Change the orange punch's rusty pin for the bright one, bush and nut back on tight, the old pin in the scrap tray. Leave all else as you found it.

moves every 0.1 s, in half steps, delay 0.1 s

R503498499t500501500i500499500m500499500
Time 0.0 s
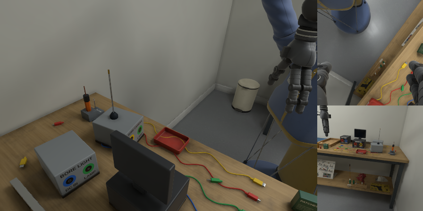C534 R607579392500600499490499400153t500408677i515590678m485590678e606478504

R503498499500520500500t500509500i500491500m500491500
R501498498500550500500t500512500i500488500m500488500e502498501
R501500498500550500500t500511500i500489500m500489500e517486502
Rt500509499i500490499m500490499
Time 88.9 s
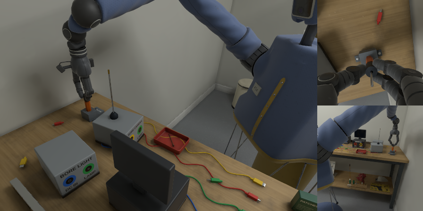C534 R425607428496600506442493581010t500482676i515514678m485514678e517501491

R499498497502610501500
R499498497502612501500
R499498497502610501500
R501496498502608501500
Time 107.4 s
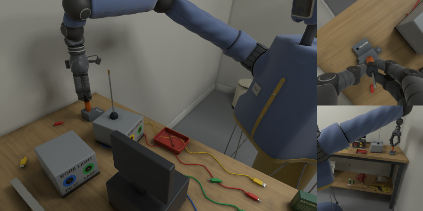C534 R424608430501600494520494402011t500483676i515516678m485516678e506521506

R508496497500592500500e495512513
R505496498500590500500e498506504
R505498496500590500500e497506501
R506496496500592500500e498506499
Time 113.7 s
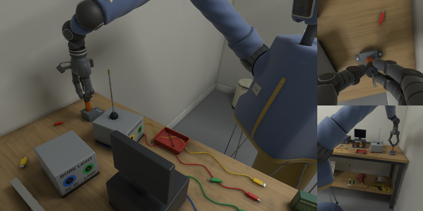C534 R425608428497600505446494584011t500483676i515515677m485518678e523494484

R499498497502616501500
R499496497502616501500
R499496497502616501500
R500498500500616500500
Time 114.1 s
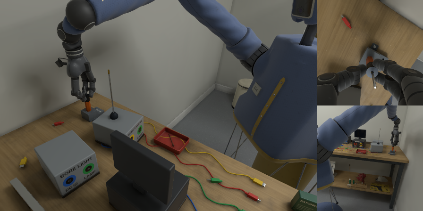C534 R424608428501600505530494595011t500483676i515515678m485518678e516503486

R500498500500610500500
R502498501500606500500
R502498501502602501500
R502498501502598501500
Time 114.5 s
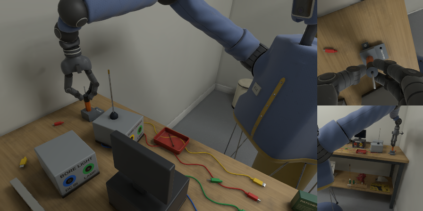C534 R424608428505600502591495541011t500483676i515515678m485518678e510512491

R502498501500596500500
R504496502500592500500e487524520
R504496502500592500500e493516519
R504496500500590500500
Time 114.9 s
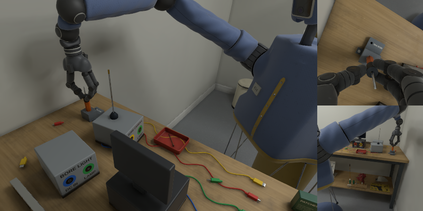C534 R424608429505600498595494470011t500483676i515515678m485518678e507517497

R504496500500590500500e492520525
R504498500500590500500e494514524
R506498501499590502500
R507496499500590500500e495518522
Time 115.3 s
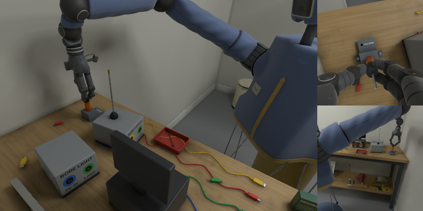C534 R424608430503600495556494417011t500483676i515515678m485518678e506520504

R504498500500590500500
R506496496500592500500e495512513
R505496498500592500500e497506510
R505498498499592502500e496506507
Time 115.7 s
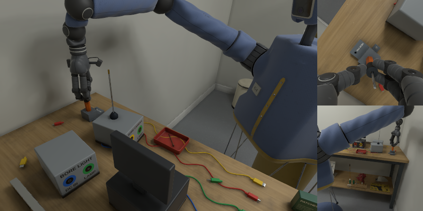C534 R425608430499600494491494401011t500483676i515514678m485518678e506522509

R506498496499590502500e497508505
R505496498500590500500e497504496
R505496496500592500500e498502490
R505496494500594500500e498498486
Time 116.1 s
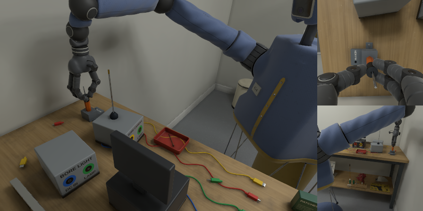C534 R425608430496600495431494428011t500483676i515514678m485518678e506522511

R505496496500594500500e499496484
R503496495501594503500e499494479
R503496495501592503500e499494475
R503496495500568500500e500498478
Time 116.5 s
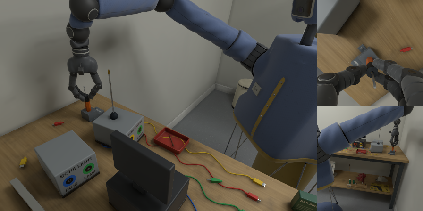C534 R426608429494600499401494491011t500483676i515514678m485518678e506520508

R502496496500532500500
R503496499500508500500
Rt500508497i500495499m500492497
hold
